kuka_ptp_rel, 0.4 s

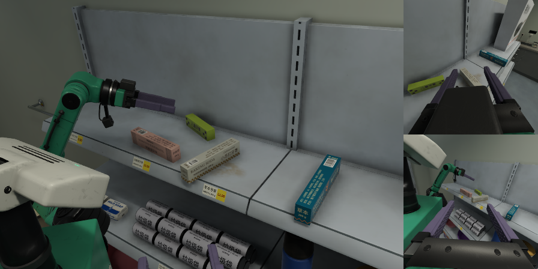R joints 45 33 10 124 -59 83 -13, 265 -73 1450, 3 100 -7, 100 -2 3, 80. L joints 114 131 -48 127 122 -75 11, 298 436 1440, 94 -12 -31, -7 -98 17, 64. Torso joints 887. Camera 270 -378 1810, 11 86 -50, 98 -17 -7

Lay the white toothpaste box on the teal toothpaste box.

R: PTP_REL {A1 0.20, A2 0.06, A3 -0.17, A4 -0.07, A5 -0.02, A6 -0.08, A7 0.08}
L: PTP_REL {A1 -18.45, A2 -5.10, A3 9.21, A4 11.29, A5 -16.14, A6 -4.16, A7 24.82}
